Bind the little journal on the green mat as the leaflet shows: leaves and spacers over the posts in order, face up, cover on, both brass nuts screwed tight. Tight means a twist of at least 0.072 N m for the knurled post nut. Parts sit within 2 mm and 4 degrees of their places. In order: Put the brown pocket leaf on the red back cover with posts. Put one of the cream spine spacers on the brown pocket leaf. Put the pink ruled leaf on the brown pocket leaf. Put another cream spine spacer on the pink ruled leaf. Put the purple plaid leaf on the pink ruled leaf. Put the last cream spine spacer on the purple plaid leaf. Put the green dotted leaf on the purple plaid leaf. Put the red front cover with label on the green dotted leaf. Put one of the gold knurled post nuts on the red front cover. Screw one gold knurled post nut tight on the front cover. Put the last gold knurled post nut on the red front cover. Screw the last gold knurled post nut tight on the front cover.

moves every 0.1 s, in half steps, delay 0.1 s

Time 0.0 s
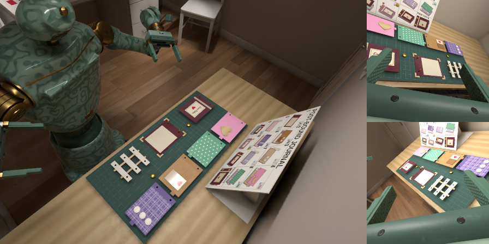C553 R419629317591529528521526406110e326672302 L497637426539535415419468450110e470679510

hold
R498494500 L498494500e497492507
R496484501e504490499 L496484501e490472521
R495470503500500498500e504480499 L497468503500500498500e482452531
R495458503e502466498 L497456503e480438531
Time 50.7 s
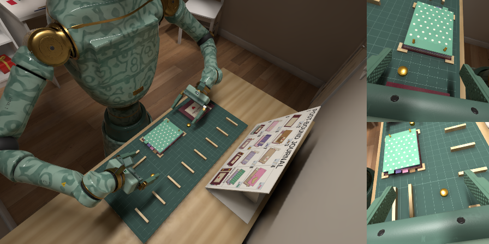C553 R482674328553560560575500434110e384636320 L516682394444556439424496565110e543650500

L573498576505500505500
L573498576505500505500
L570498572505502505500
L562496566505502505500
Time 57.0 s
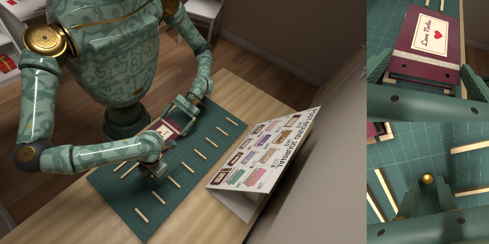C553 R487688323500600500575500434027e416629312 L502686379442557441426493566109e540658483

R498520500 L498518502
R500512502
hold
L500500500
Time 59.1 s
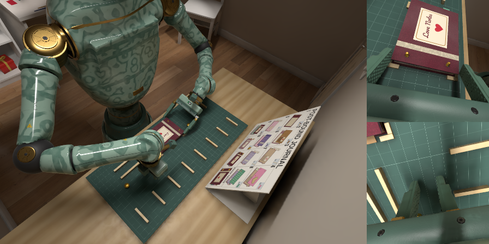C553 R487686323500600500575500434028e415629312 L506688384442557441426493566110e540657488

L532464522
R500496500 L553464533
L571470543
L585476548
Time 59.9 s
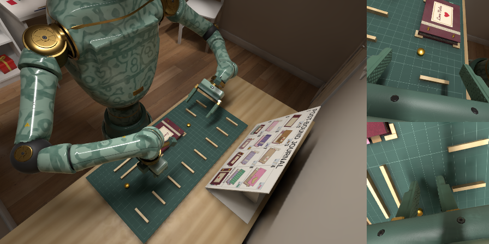C553 R487683323500600500575500434028e415627311 L532677400443557441426493566110e548642502

L585480550
L578482544
L557486534
L538492522500500500500
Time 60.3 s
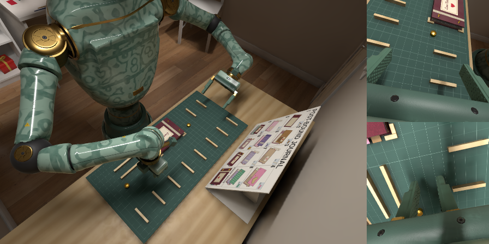C553 R487683323500600500575500434028e415627311 L550674410442557441426493566110e551634507

L517496511
hold
hold
hold
R486498493500486500500
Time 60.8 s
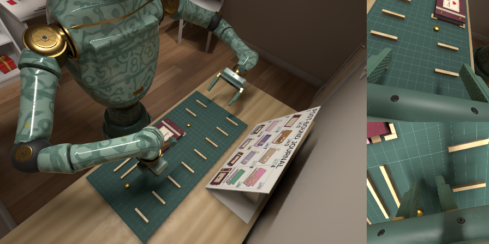C553 R487683323500600500575500434028e415627311 L555673413442557441426493566110e552633508

R468498487500466500500
R448498477498442498500
R431500468498426498500
R423500466498418500500
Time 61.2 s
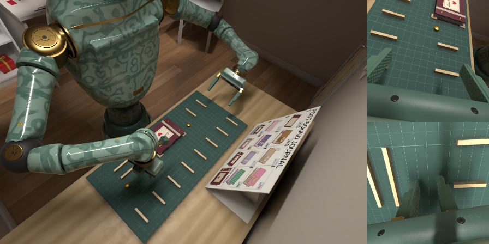C553 R481683321500600500588500453028e409625310 L555673413442557441426493566110e551633508

R425498466498420500500
R443498474500436500500
R462500484500458500500
R482500492500480500500
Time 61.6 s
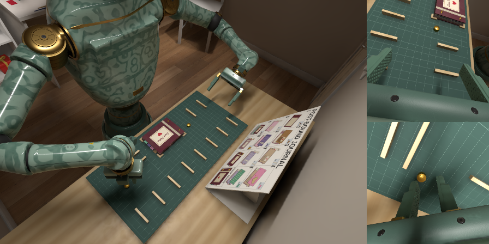C553 R466683314500600500600500506028e395618309 L555673413442557441426493566110e551633508

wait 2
R500500500500500500500
hold
R498502502
R498514502
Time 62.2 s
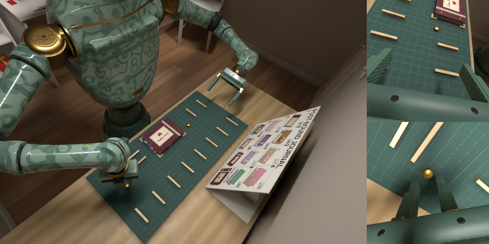C553 R464683313500600500599500515028e392617309 L555673413442557441426493566110e552633508

R500528502
R500534502
R501532504
R500528502
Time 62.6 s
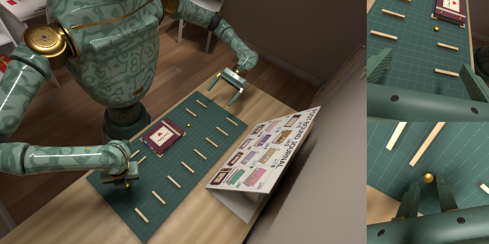C553 R464688313500600500599500515028e393619310 L555673413442557441426493566110e551633508

R500522500
R500512500
R498504502
hold
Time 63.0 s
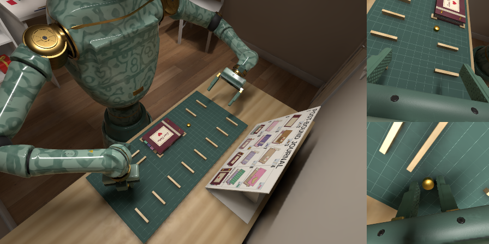C553 R464693313500600500599500515028e394621310 L555673413442557441426493566110e551633508

R500498500500500500472
hold
hold
hold
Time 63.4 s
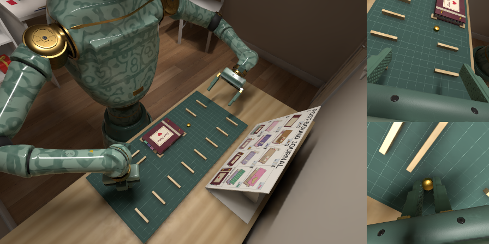C553 R464693313500600500599500515017e394621310 L555673413442557441426493566110e551633508

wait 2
R498484500
R498466502
R503450505500496500500 L500498502
R511448514500492500500
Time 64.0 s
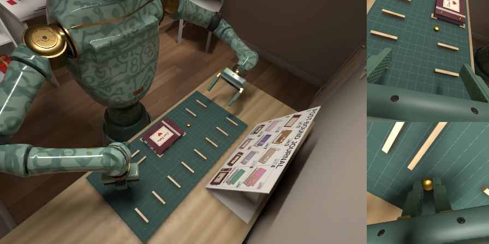C553 R464689314500600500599500515017e393619310 L555673413442557441426493566110e552633508

R530466540500478500500
R549488565500464500500
R563498578500456500500e578522499
R566500582500456500500 Le496506499
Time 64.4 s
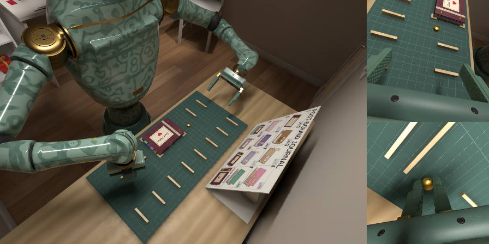C553 R470682321500600500595500530017e399618308 L555673413442557441426493566110e552633508

R564500584500456500500
R564500584500456498500
R564498582502454498500
R564498582502454498500
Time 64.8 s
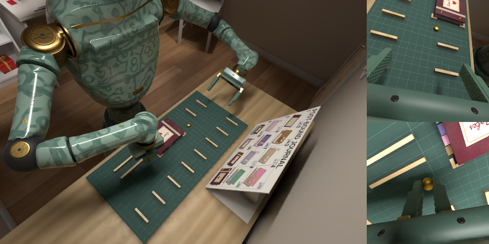C553 R484683338500600500581500559017e418622310 L555673413442557441426493566110e551633508

R564500584500456500500
R564500584500456498500e594506536
R564500584502454498500e589506541
R562498582502456498500
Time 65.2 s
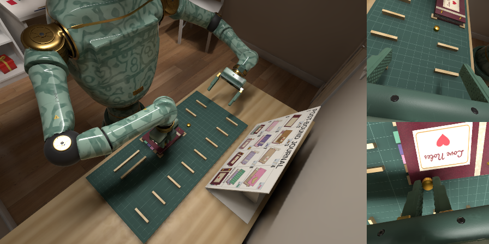C553 R498683355500600500557501582017e439622315 L555673413442557441426493566110e551633508

R559498579500458498500e584482547
R553498570500462498500e574478547
R541498552502470500500
R526500533502482500500
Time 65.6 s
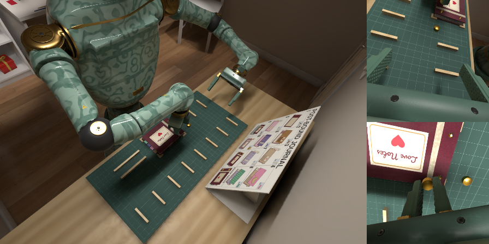C553 R511683371500600499529501596017e456620325 L555673413442557441426493566110e551633508

R512500516502492498500
hold
hold
R498498500500500500500
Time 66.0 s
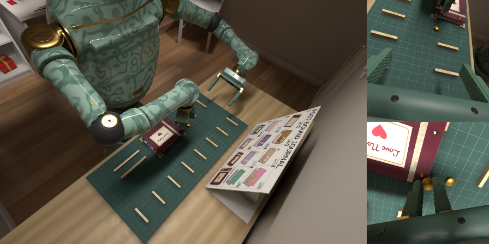C553 R515683375500600500521500598017e460619329 L555673413442557441426493566110e551633508

hold
hold
R490506494
R485512489
R488514491
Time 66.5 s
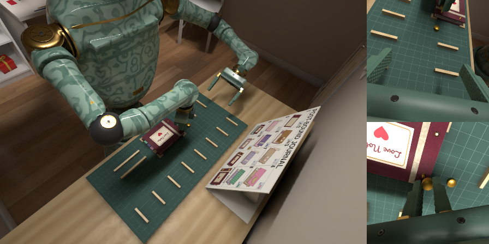C553 R514684375500600500521500598017e460619328 L555673413442557441426493566110e551633508

R493512495
R498510500
R498508500
R498508500
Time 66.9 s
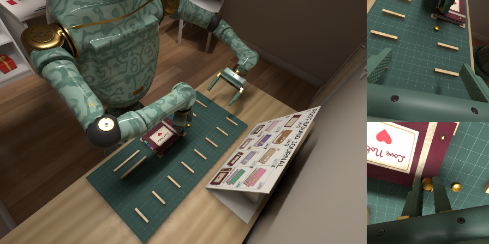C553 R513686374500600500521500598017e458621327 L555673413442557441426493566110e551633508

R500508500
R500504500
hold
hold
R500502500500532502500
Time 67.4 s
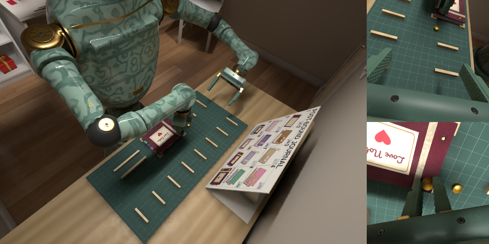C553 R512687374500600500521500598017e458621327 L555673413442557441426493566110e551633508

R500502500500568502500
R500502500500594502500e491534506
R500502498501608504500
R500502498501616504500e493526506
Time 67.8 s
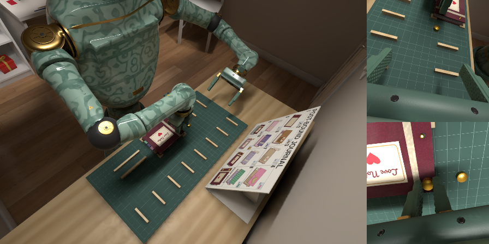C553 R512687374500600500566500576017e457625328 L555673413442557441426493566110e551633508

R500502500501618504500e497512503
R500502500501618504500e498504502
R500502500501618504500e498504502
R500502500500616502500e498502500
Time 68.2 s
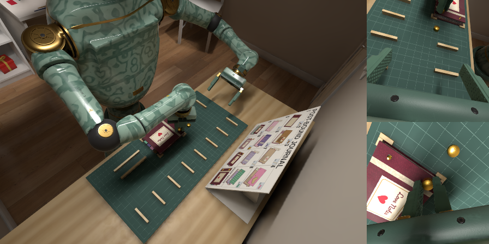C553 R512687374500600500600500501017e456628329 L555672413442557441426493566110e551633508

R500502500500616502500e500498498
R500502500501616504500e500500500
R500502500503618503500e500502500
R500502500503618503500e498504500
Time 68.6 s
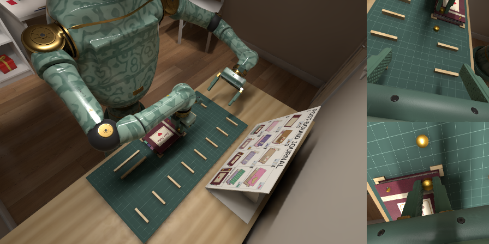C553 R512687374500600500568500426017e456628329 L555673413442557441426493566110e551633508

R500502500501618504500e498502500
R500502500501616504500e500500502
R500502500501616504500e500502500
R500502498501616504500e498504500
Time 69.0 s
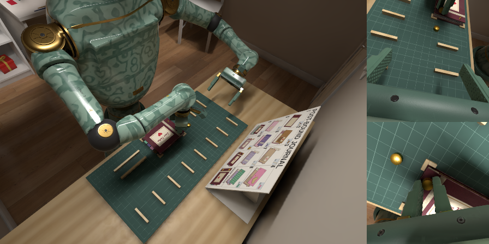C553 R512687374500600500490500401017e456628329 L555673413442557441426493566110e551633508

R500502498501618504500e500502500
R500502500501618504500e500498500
R500502500501616504500e500500500
R500502498501616504500e500500500
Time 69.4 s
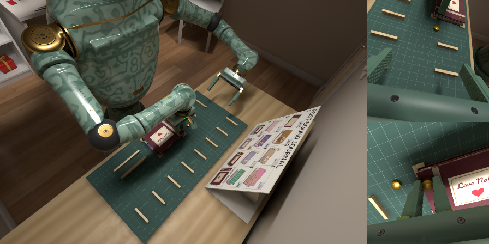C553 R512687374500600500419500442017e456628329 L555673413442557441426493566110e551633508

R500502498501618504500e498504500
R500502498501618504500e500502500
R500502498501618504500e500498500
R500502498501616504500
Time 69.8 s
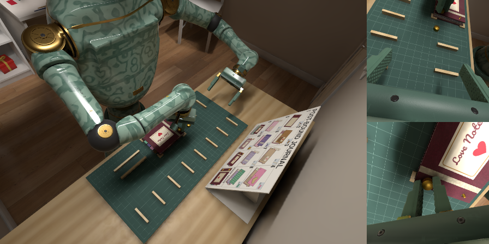C553 R512688374500600500402500522017e456629329 L555673413442557441426493566110e551633508

R500502498501614504500
R500502498501602504500
R500502498500586502500
R500500498500550502500
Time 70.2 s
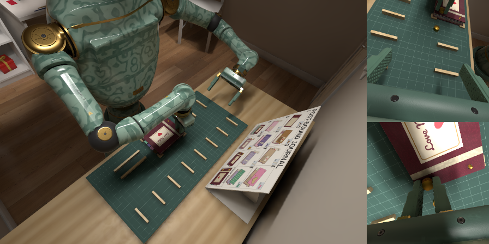C553 R512688374500600500445500584017e455633331 L555673413442557441426493566110e551633508

R500500498500520502511
hold
R500502498500500500500
R500500500
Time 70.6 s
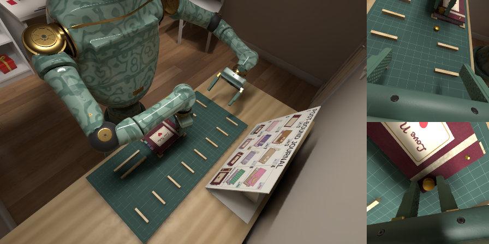C553 R512688374499600500459500591028e454635331 L555673413442557441426493566110e551633508

hold
hold
hold
R498498500500468498500
R498500502500434498500
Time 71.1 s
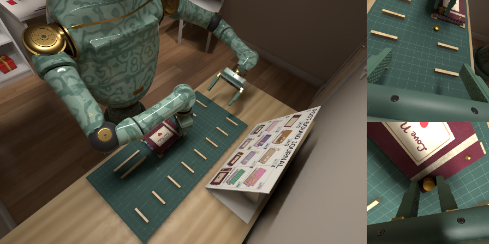C553 R512688374500600500457500590028e454635331 L555673413442557441426493566110e551633508

R498500502500410498500
R498500502500396498500
R498498502499390496500
R498498502499388496500
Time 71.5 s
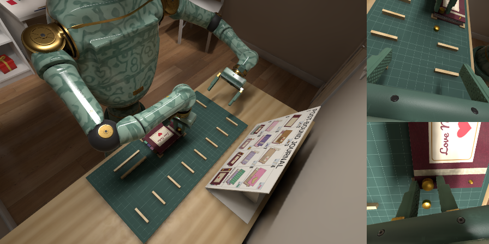C553 R512688374500600500410500543028e456629330 L555673413442557441426493566110e551633508

R498498502500388498500
R500498502500388498500
R500500500499388496500
R498500500499390496500
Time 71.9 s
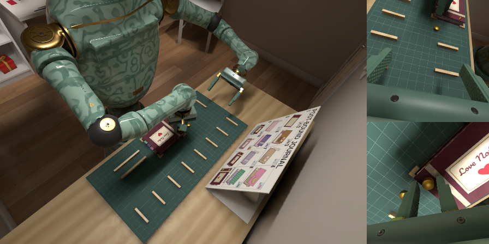C553 R513688374500600500407500463028e458622328 L555673413442557441426493566110e551633508

R497498503500388498500
R498498502500388498500
R500500502499388496500
R498500500501390496500
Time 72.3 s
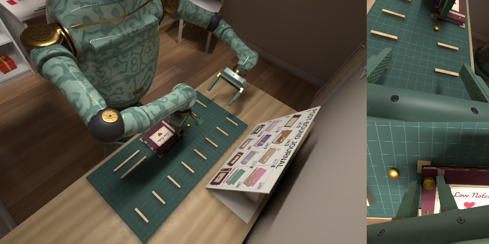C553 R513688374500600499463499407028e461615328 L555673413442557441426493566110e551633508

R498498500502390498500
R498498500500388498500
R498500502499388496500
R498500502501388496500
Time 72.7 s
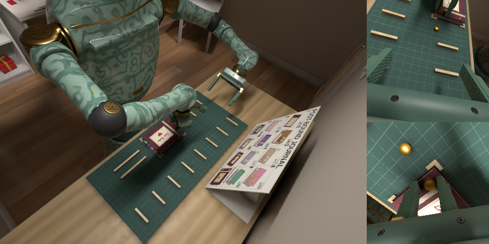C553 R512688374500600500542500409028e463609328 L555673413442557441426493566110e551633508

R500498502501388496500
R500498500499388496500
R498500500499390496500
R498500502500388498500
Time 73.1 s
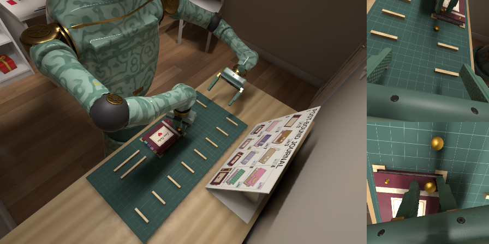C553 R513688374500600500595500468028e465603330 L555673413442557441426493566110e551633508

R498498502500388498500
R500498500500392498500
R498500500502402498500
R498500500502418498500
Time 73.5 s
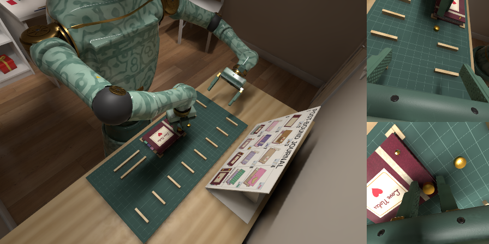C553 R513688374500600500589501545028e467598331 L555673413442557441426493566110e551633508

R498500500500452498500
hold
hold
R500498500
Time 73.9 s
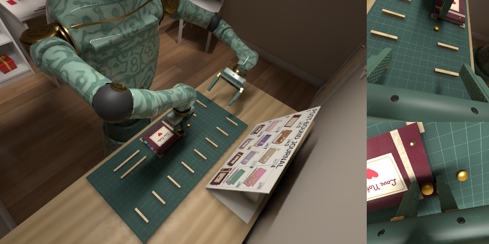C553 R512688374500600500572500569028e467597332 L555673413442557441426493566110e551633508

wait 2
R501494496
R503490493
R501492494
R500496498500500500472
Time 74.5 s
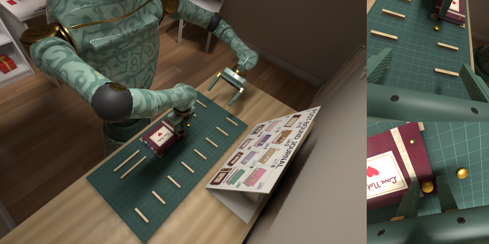C553 R513687373500600500572500569028e467596332 L555673413442557441426493566110e551633508

hold
hold
hold
R500500500500504500500
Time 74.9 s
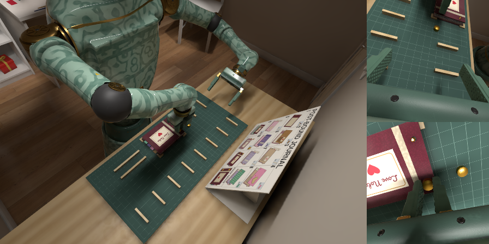C553 R513686373500600500572500569017e467596332 L555673413442557441426493566110e551633508

R500500500500530500500
R500500500500562502500
R500500500500590502500
R500500500501606504500
